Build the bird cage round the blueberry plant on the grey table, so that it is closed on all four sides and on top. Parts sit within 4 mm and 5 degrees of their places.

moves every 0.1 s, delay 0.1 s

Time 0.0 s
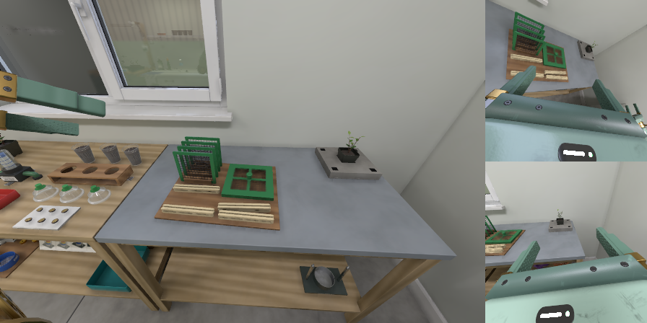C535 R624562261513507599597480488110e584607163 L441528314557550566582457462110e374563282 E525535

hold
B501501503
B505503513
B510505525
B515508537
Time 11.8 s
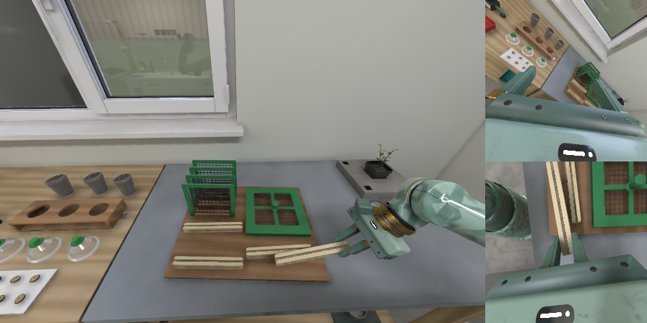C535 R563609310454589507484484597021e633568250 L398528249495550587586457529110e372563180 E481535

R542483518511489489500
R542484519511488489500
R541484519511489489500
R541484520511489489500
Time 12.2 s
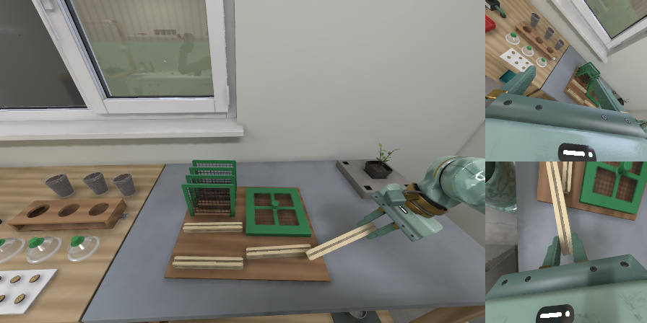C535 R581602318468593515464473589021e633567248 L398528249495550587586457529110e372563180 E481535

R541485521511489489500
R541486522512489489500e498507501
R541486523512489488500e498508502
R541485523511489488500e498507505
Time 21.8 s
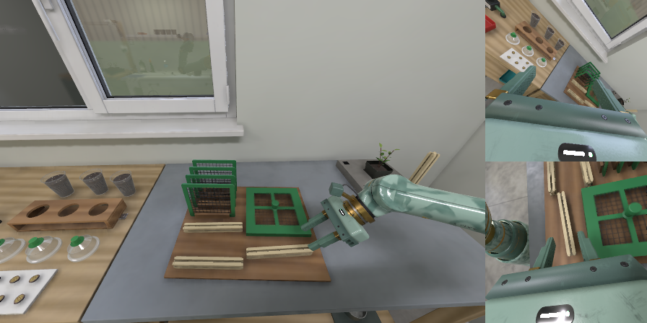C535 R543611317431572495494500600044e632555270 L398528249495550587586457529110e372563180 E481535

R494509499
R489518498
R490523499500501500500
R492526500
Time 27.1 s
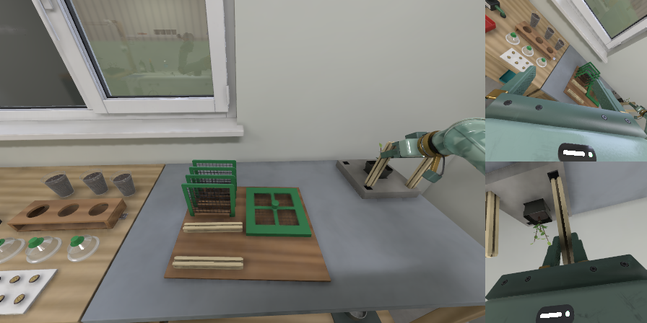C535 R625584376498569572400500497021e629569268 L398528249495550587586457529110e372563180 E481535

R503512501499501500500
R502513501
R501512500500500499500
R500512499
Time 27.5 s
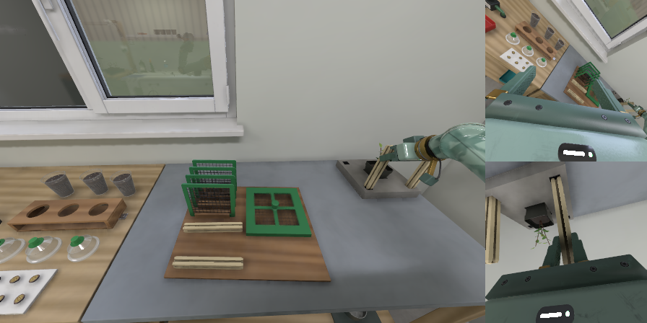C535 R626587377498570571400500497021e629570268 L398528249495550587586457529110e372563180 E481535

R500512499
R500512500
R500511500
R500506499
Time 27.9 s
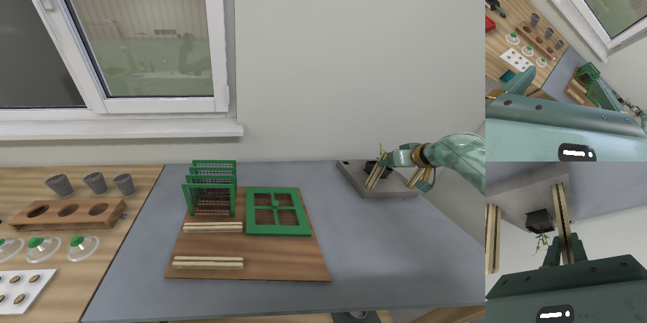C535 R626593377499570571400501497021e628572267 L398528249495550587586457529110e372563180 E481535

hold
hold
R500501500
R500501500499500500523
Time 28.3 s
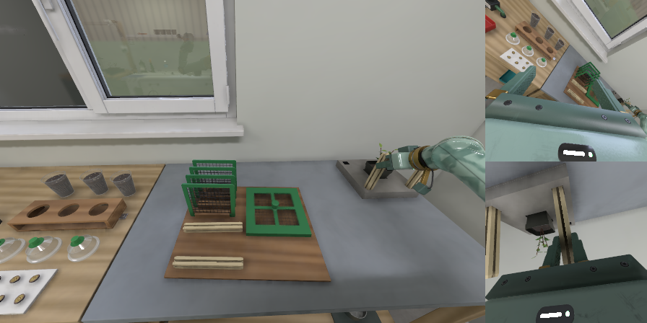C535 R626595377499570572400501497021e628573267 L398528249495550587586457529110e372563180 E481535

hold
hold
hold
hold
hold
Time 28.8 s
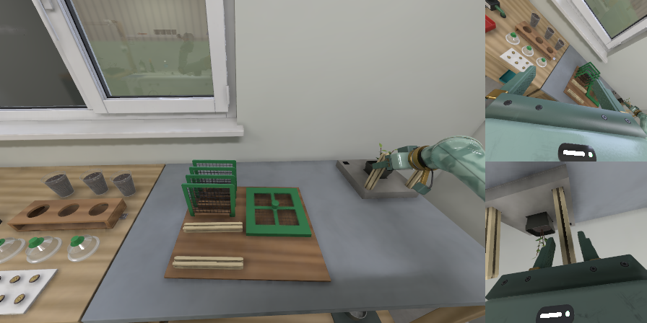C535 R626596377499570571400501497044e628573267 L398528249495550587586457529110e372563180 E481535

hold
R500486500
R500471500
R500458499
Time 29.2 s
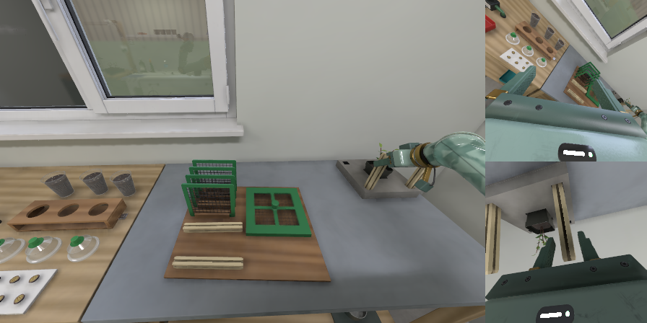C535 R626591377499570571400501497044e628572267 L398528249495550587586457529110e372563180 E481535

R500451499
R500455500
R500466500
R500482500
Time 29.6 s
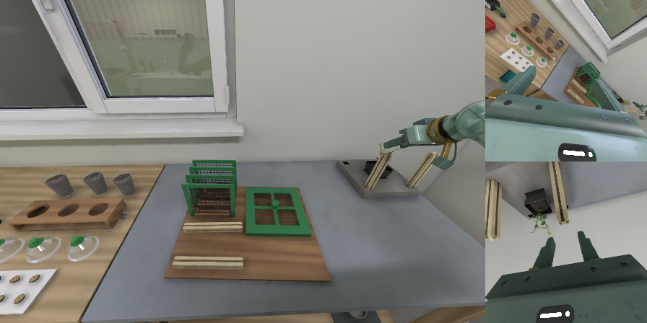C535 R626572377499570571400501497044e630562270 L398528249495550587586457529110e372563180 E481535

R501494500
hold
hold
B500499501
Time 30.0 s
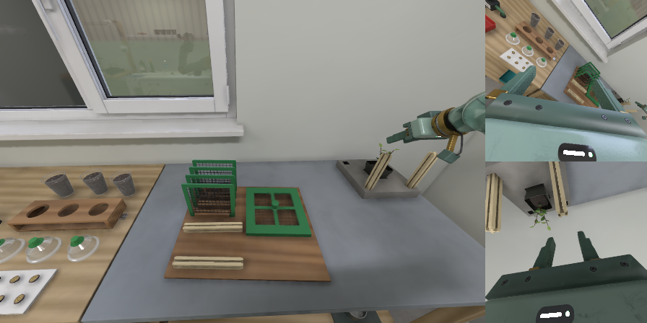C535 R626569377499570571400501497044e630560271 L398528249495550587586457529110e372563180 E481535

B497495511
B494488527
B490480544
B488476554
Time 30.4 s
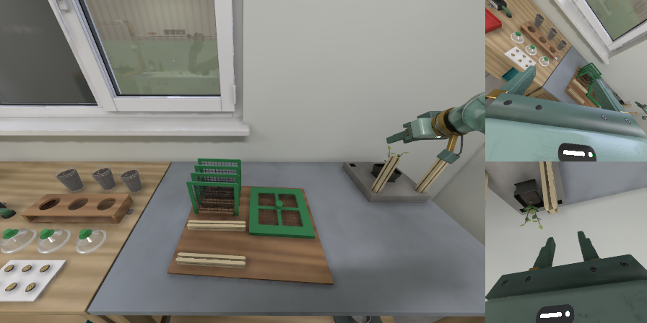C535 R626569377499570571400501497044e631560269 L398528249495550587585457529110e371563183 E481535

B488475556
B489478549
B492484535
B496492517
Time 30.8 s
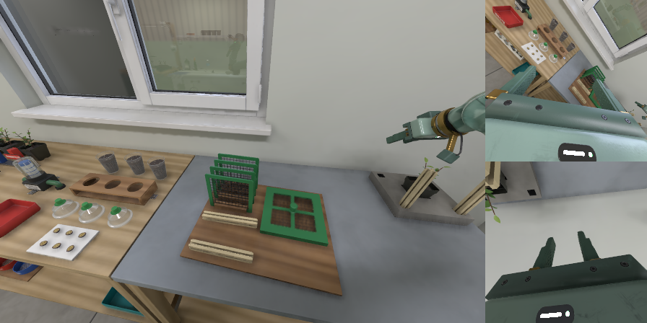C535 R626569377498570571400501497044e630560271 L398528249495550587586457529110e372563180 E481535

hold
hold
hold
hold
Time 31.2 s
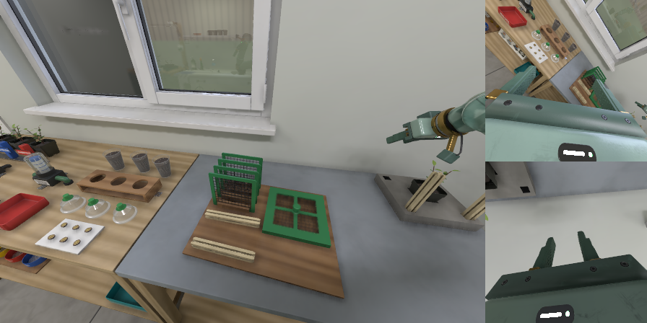C535 R626569377499570571400501497044e631560271 L398528249495550587585457529110e372563180 E481535

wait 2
E499500
E487500
E464500
E443500
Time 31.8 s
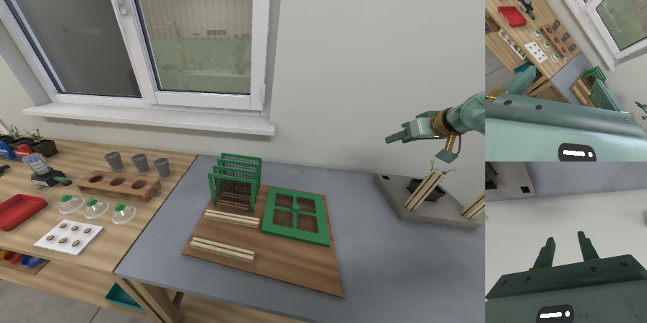C535 R624569378498570571400501496044e630560273 L398528248494550587585457530110e373563178 E481535

E438500
E455500
hold
hold
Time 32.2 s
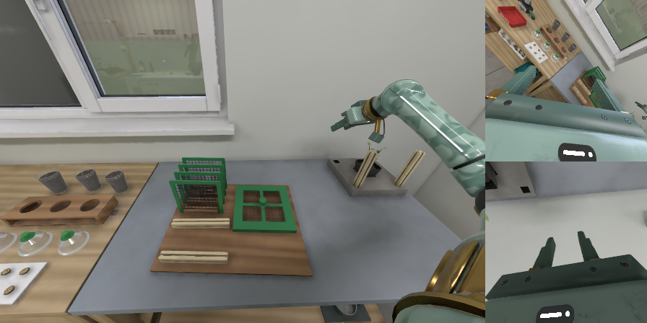C535 R590569401483570569403501475044e618560299 L396528226476550583577457548110e386563153 E469535

hold
hold
hold
hold
R498498487500496500500
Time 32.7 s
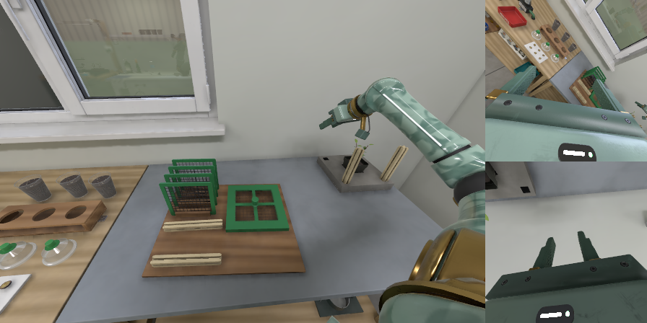C535 R581569406479570568405501470044e614560305 L396528220471550582574457552110e390563147 E465535

R493497474499492499500
R483500465499489498500
R472504461499486499500
R464509461498484499500
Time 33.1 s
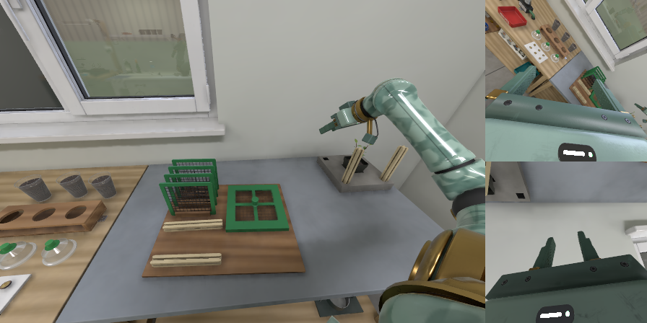C535 R575569394471571564409502458044e614567302 L396528220471550582574457552110e390563147 E465535

R460512464498484498500
R458513467498484498500
R457515469498484499500
R456516470498484499500
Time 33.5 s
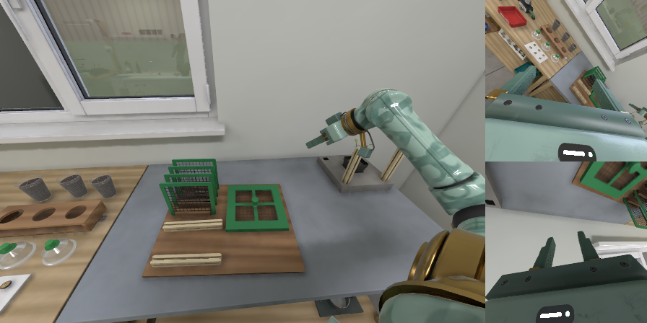C535 R558575379459573555422503437044e614572298 L396528220471550582574457552110e390563147 E465535

R455517471498484499500
R456517473498484499500
R456517474499484498500
R455518474499483498500
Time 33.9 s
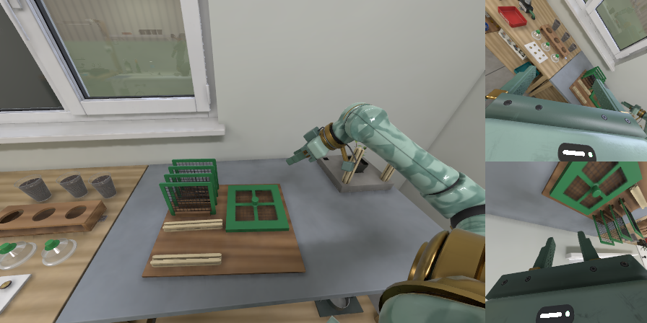C535 R538582367450576542439503421044e614572299 L396528220471550582574457552110e390563147 E465535

R455518475498484499500e495487516
R458517477498485499500
R460517478499485499500
R464517480499486499500e488490519
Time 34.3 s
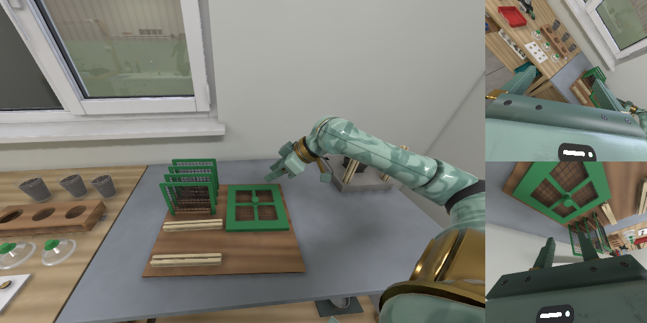C535 R521589358444578530456503410044e612565306 L397528220471550582574457552110e390562147 E465535

R466516482499488500500e478520517
R463517482499487500500e471536516
R460519480498486499500e464539516
R458521479498485498500e459537514
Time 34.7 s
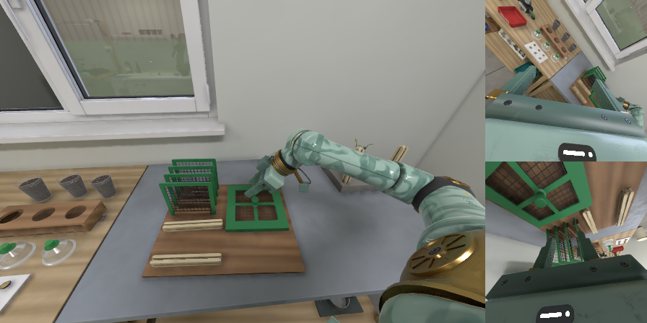C535 R503598348440579515478502402044e603570314 L397528220471550582574457552110e390563147 E465535

R458523479499484498500e458533511
R462523481499485499500
R471522486499488499500
R481518491500492499500
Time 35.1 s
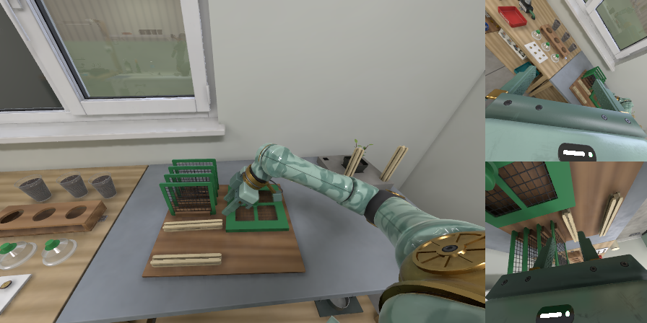C535 R485609340441581499501500400044e585585319 L396528220471550582574457552110e390563147 E465535

R492509495500496500500
R499502498
hold
hold
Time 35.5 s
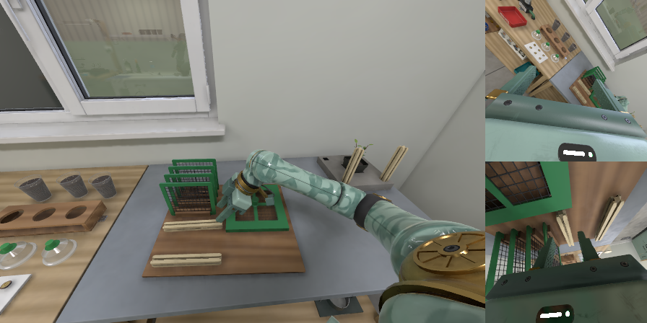C535 R481612338442581496507500400044e580588319 L396528220471550582574457552110e390563147 E465535

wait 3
R501499501
hold
hold
R495509499
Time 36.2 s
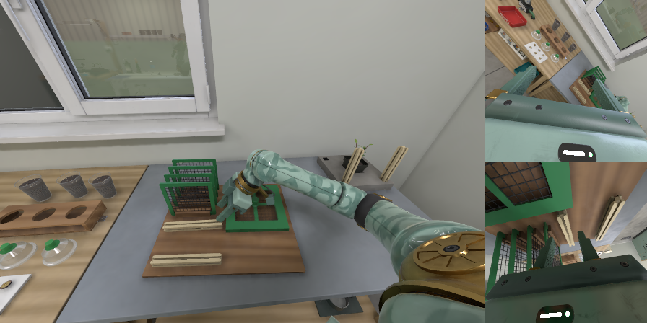C535 R482612338442581496506500400044e580588319 L396528220471550582574457552110e390563147 E465535

R490518499
R489523499
R491524500
R495522500
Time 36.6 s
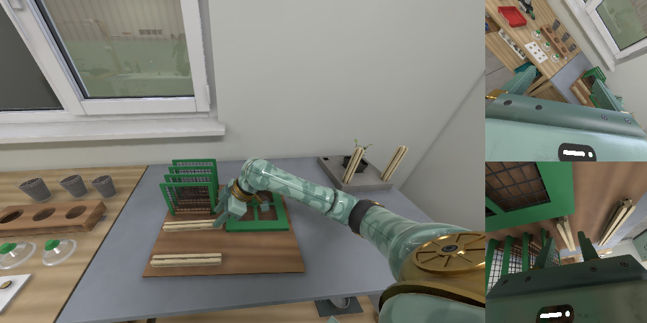C535 R478620338442581496506500400044e577592317 L396528220471550582574457552110e390563147 E465535

R498518500
R499510499
hold
hold
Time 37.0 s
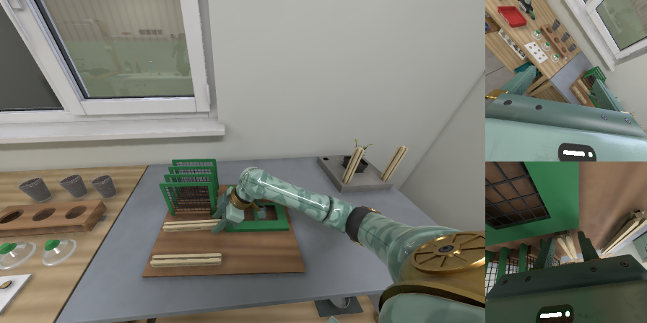C535 R477627338442581496506500400044e575596315 L396528220471550582574457552110e390563147 E465535

R501499500500500500460
R501499500500500500460
R500499500500500500470
hold
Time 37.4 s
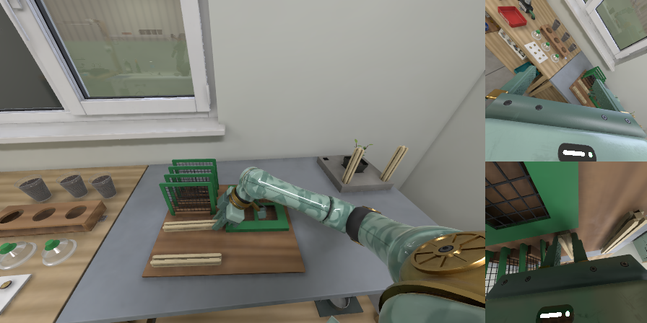C535 R477627338442581496506500400021e576595315 L396528220471550582574457552110e390563147 E465535

hold
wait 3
R501488500e500498502
R502475498501499500500
R509466495505496497500
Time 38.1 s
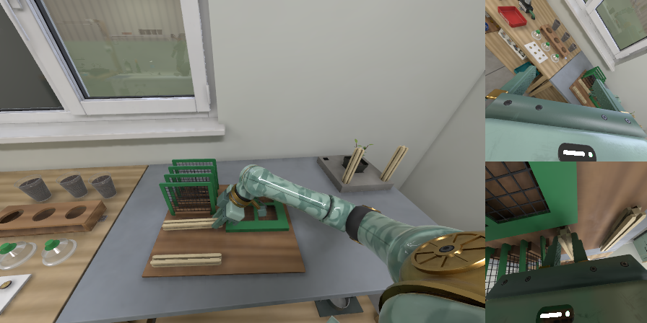C535 R477623338442581496507500400021e575595315 L396528220471550582574457552110e390563147 E465535

R517462493508493493500
R529463498509490491500
R538467505510489490500
R544473512511489490500
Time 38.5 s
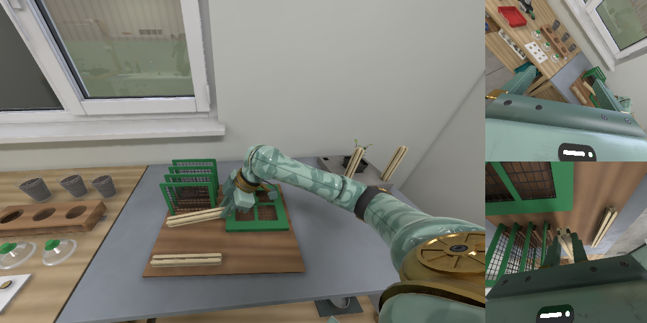C535 R487607337451587501519511402021e580584322 L396528220471550582574457552110e390563147 E465535

R546477517512489490500e527470500
R547480520511489490500e527473496
R547482522511489490500
R547483524512489490500
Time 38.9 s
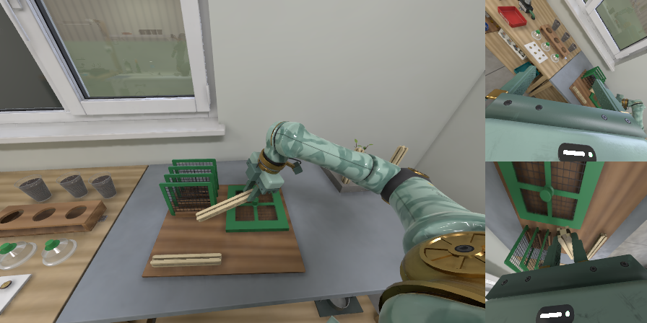C535 R504598343462592508535522409021e592571322 L396528220471550582574457552110e390563147 E465535

R547484525512489489500
R547486526512489489500
R546487527512489490500
R546488528512489490500
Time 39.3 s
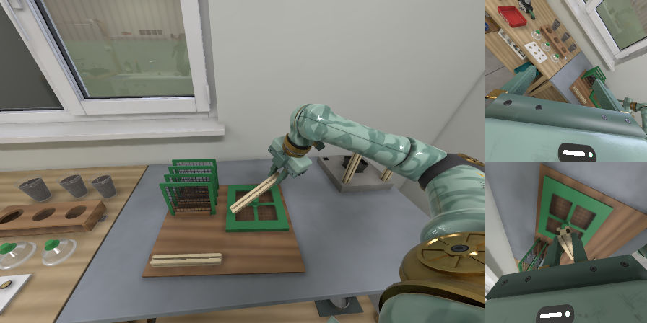C535 R527591356476595521556531423021e604558317 L396528220471550582574457552110e390563147 E465535

R545489529512489490500
R545489530512489490500
R544489530512489490500
R544490531512489490500
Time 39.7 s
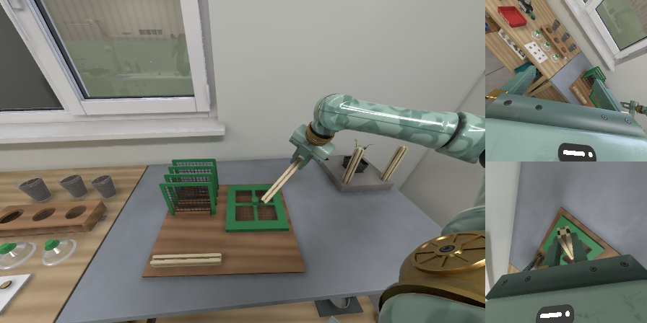C535 R545587367485593533571534438021e613539308 L396528220471550582574457552110e390563147 E465535

R544490531512489490500
R544490532512489490500
R543491533512489490500
R541493533512489490500
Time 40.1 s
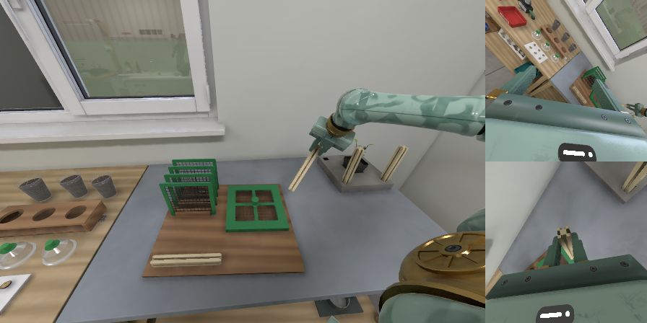C535 R564583381492588547585531457021e616527301 L396528220471550582574457552110e390563147 E465535

R540493534512490490500
R540493535512490490500
R539494536512489490500
R537496538512489490500
